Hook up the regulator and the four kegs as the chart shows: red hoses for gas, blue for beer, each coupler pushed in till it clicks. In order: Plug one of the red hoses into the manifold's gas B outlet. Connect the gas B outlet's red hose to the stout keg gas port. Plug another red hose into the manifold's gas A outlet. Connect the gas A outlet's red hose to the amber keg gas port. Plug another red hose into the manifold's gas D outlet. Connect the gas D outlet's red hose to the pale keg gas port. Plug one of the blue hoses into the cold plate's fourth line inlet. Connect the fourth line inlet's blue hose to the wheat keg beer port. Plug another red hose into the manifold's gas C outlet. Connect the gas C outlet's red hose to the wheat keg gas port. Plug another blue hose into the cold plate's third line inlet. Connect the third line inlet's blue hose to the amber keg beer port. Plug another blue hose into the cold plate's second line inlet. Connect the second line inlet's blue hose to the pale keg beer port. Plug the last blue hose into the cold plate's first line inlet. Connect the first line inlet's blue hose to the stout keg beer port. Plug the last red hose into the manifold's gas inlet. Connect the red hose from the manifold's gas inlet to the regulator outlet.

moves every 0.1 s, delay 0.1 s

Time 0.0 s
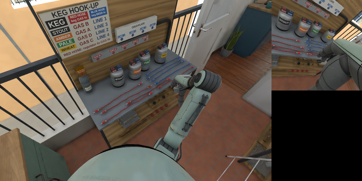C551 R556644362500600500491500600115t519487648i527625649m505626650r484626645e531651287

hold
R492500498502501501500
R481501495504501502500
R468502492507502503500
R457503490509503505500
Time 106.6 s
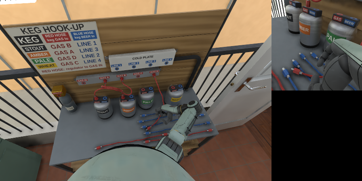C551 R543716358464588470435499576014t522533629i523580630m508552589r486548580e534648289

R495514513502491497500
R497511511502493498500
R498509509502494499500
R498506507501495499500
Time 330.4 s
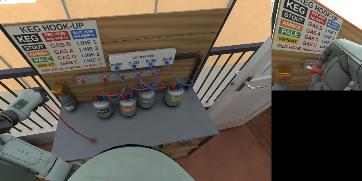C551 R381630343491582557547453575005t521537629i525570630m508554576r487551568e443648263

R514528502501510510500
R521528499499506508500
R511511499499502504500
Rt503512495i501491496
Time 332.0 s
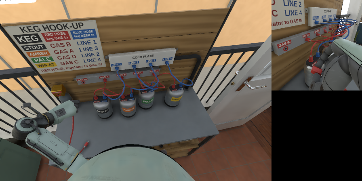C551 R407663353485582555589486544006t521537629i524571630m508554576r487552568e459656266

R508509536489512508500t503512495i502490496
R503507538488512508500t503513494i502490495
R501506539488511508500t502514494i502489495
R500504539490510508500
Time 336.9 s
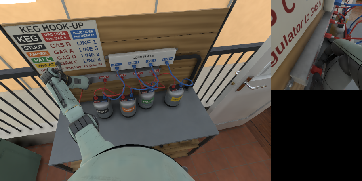C551 R407671401477588541597517517004t521539629i524570630m508554576r487551567e446629303

Rt502512494i502489495
Rt500501500i500499500
Rt500499500i500501500
hold
Rt500500499i500500499
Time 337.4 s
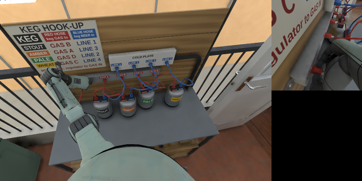C551 R407670401477588541597517517006t521537630i524571630m508554576r487551567e446629303

Rt500499499i500500499
R501500499t500495500i500503499
Rt500493500i499508500m500499506r500498505
Rt501495500m500498509r500497508
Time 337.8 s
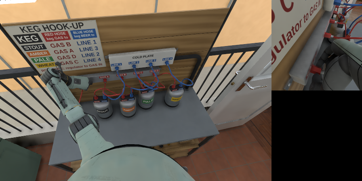C551 R407671400477588541597517517009t521536629i524573630m508554576r487551567e447629303

Rt501500500i499504501m500498509r500498509
Rm499500507r500499507
Rm499500505
Rr500500502
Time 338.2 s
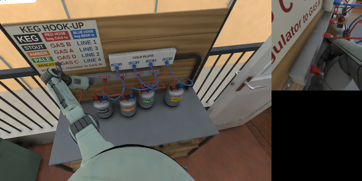C551 R407671400477588541597517517014t522532629i523580630m508552586r487548577e447630303

Rm500500502r500500501
R501495499r500500501
R503485497
R505476491502500500500
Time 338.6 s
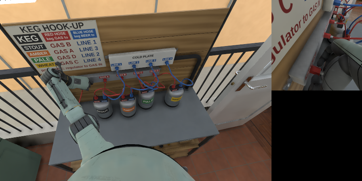C551 R408670400477588541597517517014t522533629i523580631m508552589r487548579e447630303

R507473484506500501500
R508475479510500502500
R508480474513498502500
R508485470514497501500
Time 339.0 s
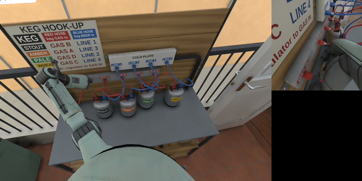C551 R410659394475584548597518519014t522533629i523580631m508552589r487548580e450637297

R509491463510494500500
R509496456505489499500
R509500452503485497500
R508502449502483496500
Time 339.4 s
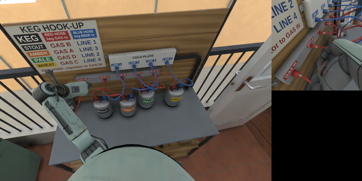C551 R414653378468576557594515532014t522533629i523580631m508552589r487548580e458651281

R508503448501483496500
R508503449500483496500
R508503449500483496500
R508503449500483496500
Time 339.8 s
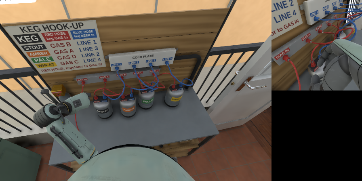C551 R417654355459577549583509555014t522533629i523580631m508552589r487548580e472661264

R507505452500482497500
R506508456499481497500
R505513464498481497500
R503519473497481498500
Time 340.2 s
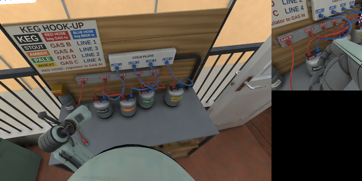C551 R420657333452579537566505575014t522533629i523580631m508552589r487548580e487666251

R501524481496481499500
R500527488496482500500
R499530493496482500500
R498532496495482500500
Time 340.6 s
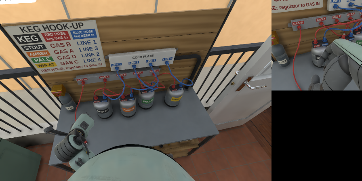C551 R421667323445582518542508590014t522533629i523580631m508552589r487548580e501667242

R498533498495482500500
R498533499495482500500
R498533498495482500500
R498533498496482500500
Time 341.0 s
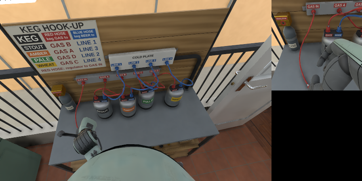C551 R420681321444583496515515598014t522533629i523580631m508552589r487548580e506666236

R497532500497482499500
R496531501498482499500
R495527503501482500500
R495522505505483500500
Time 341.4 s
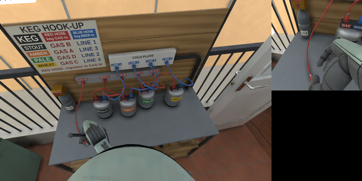C551 R418695319449583476487520597014t522533629i523580631m508552589r487548580e504666236

R495515508508485501500
R495509510511487501500
R496505509511490501500
R497502506509493501500
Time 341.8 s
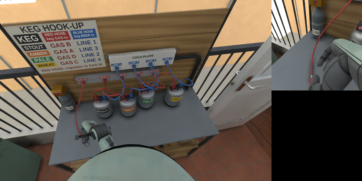C551 R416703323454585474464509593014t522533629i523580631m508552589r487548580e502666238

R499500504506496501500
hold
hold
hold
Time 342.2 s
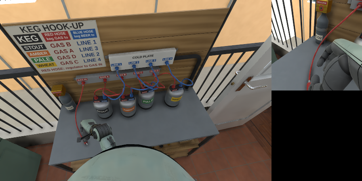C551 R415703325455587479457500590014t522533629i523580631m508552589r487548580e502666238

R500499495500497499500
R500497489501493497500
R500496483501489495500
R500495478501486493500
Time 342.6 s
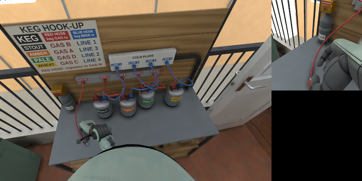C551 R416703321460588477451500587014t522533629i523580631m508552589r487548580e502666238

R500494476501485493500
R500493476501484493500
R500494477501483493500
R499495479501482493500
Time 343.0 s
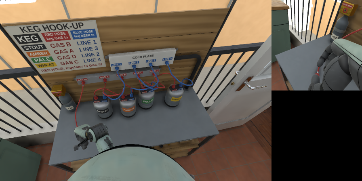C551 R416700310476593471432505573014t522533629i523580631m508552589r487548580e502666238

R499496481501482493500
R499496482501483494500
R498496485501482495500
R498497487500482496500
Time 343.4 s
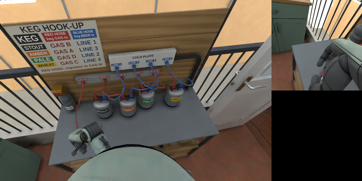C551 R417699302493595470416511553014t522533629i523580631m508552589r487548580e500667241

R498498489500482496500
R498499491500482496500
R496500494500482497500
R496501496500482498500
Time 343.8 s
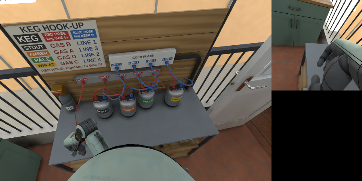C551 R417698297507595471405515528014t522533629i523580631m508552589r487548580e496667247

R496501499500482499500
R496502501499482499500
R496503504499482499500
R495504507499482500500
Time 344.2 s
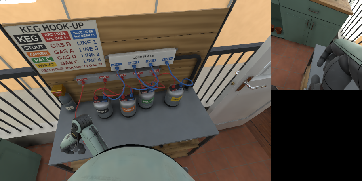C551 R415699297517595474402517500014t522533629i523580631m508552589r487548580e490666253

R495505510499483500500
R494505512499483501500
R493506515499482501500
R493508518499482502500
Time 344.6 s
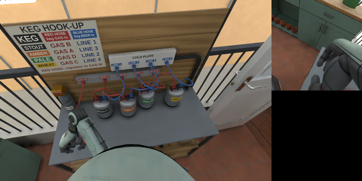C551 R413701302523595478405516473014t522533629i523580631m508552589r487548580e483664262

R492509523499483502500
R491510526499483502500
R491511528498484503500
R491512530498487503500
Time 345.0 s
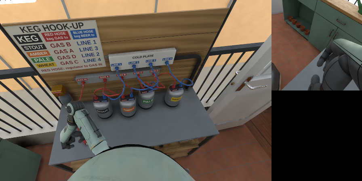C551 R409706312525595483416513448014t522533629i523580631m508552589r487548580e473659275

R492514528499489503500
R494518522500491502500
R494521518500492502500
R495522515500494502500
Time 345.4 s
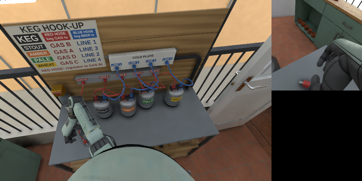C551 R406713324525595484425508434014t522533629i523580631m508552589r487548580e464650288

R497524509500497501500
R499521504
R500511501501499501500
hold
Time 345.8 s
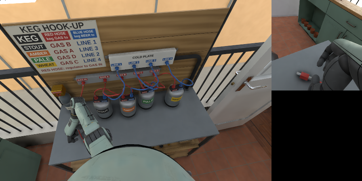C551 R405723327525596484428507431014t522533629i523580631m508552589r487548580e459643295

hold
hold
R504508497499503501500
R508515494498505502500
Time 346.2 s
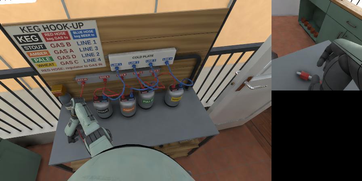C551 R405723327524596485428507431014t522533629i523580631m508552589r487548580e459644295

R511519493498506503500
R510520494498506504500
R507519495498504503500
R504516497499502501500
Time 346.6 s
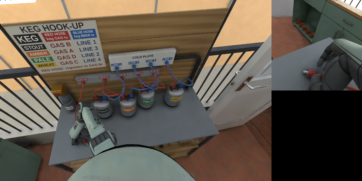C551 R409732324518596479422501437014t522533629i523580631m508552589r487548580e464647293

R501513500500501500500
R500511500
hold
R500502500
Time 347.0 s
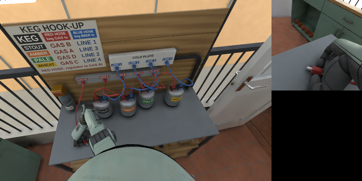C551 R409737324517596478421500438014t523533629i523580630m508552589r487548580e464646295

hold
hold
Rt499503500i500497500
R500503499t500504500i501495500
R500504499
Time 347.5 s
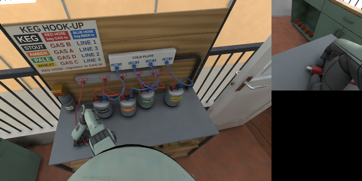C551 R409737324517596479421500438012t523534628i523578630m508552589r487548580e464646295

R500504499i500496501
Rt499502501i500496501
R500505498t499502501i500496501
Rt499502499i500497499m500500499r500500499
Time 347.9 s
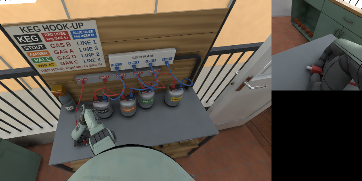C551 R409737324517596479421500438008t523536628i524574630m508552589r487548580e463646296

Rt500506497i501494496m500500496r500500497
R501505499t500511496i502490495r500500496
R501501499m500500496
R501489499499501499500t500511497i502490497m500500496r500500497
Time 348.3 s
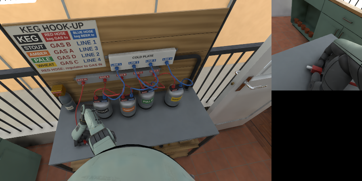C551 R409737324517596479421500438005t523538627i524572629m508552586r487548576e463645295

R500477499499502499500m500500496r500500497
R497473501500507496500m500500496r500500497
R495477501499513492500t502512494i501491496m500500496r500501497
R494483501498515490500m500500496r500501497
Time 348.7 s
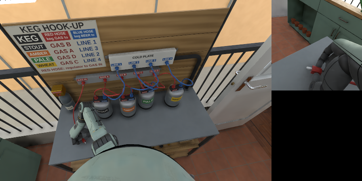C551 R408728324520595477417504445005t522538629i525571629m508552581r487548573e466649291

R494489502498516490500t502514494i501490496m500500497r500501497
R494491502498516490500m500501497r500501497
R494490502499515491500
R495490502499515491500
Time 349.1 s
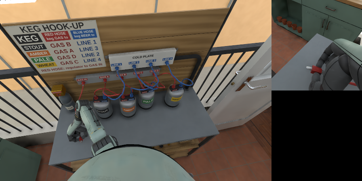C551 R406723324528591469407517466005t522538629i524571629m508553577r487550569e466650289

R495491502499516491500m500501499r500502499
R494491502499516491500
R494491502499515490500
R495491502499515490500
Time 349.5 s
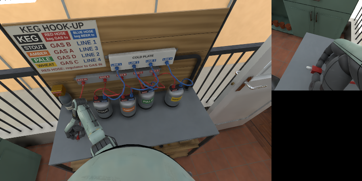C551 R404718325532586460405530489005t522538629i524571629m508554575r487552568e466651288

R495490502499515491500
R495490502499515491500
R495490502499515491500
R495491502499515490500
